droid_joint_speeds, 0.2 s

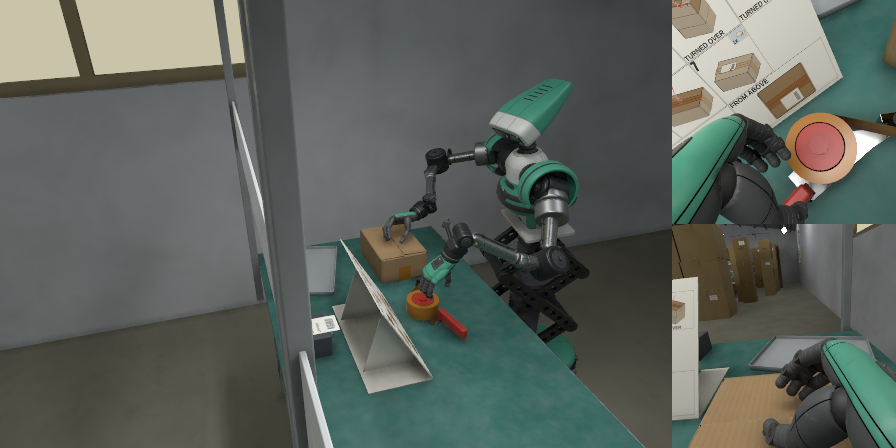R joints 85 28 -98 103 -1 -46 136, 573 111 128, 32 71 -62, 93 -14 33, 33, tips 15 23 124, 21 71 125, 4 71 125, -12 72 122, -29 73 110. L joints 31 54 7 91 62 -97 8, 490 454 131, -25 -21 -94, -96 -7 27, 46, tips 15 -16 124, 21 -77 126, 4 -77 125, -12 -78 122, -27 -80 109. Torso joints 222. Base. Camera 832 1732 1021, -2 -89 -45, -100 4 -5

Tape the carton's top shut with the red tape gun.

[0.00, 0.00, 0.00, 0.00, 0.00, 0.00, 0.00, 0.65, -0.009, 0.003, 0.001, 0.000, 0.000, 0.000, 0.000, 0.000, 0.000, 0.000, 0.000, 0.000, 0.000, 0.000, 0.000, -0.36, 0.09, 0.24, -0.12, -0.30, 0.01, 0.64, 0.52, 0.000, 0.000, 0.000, 0.000, 0.000, 0.000, 0.000, 0.000, 0.000, 0.000, 0.000, 0.000, 0.000, 0.000, 0.000, 0.000, 0.000, 0.000, 0.00]
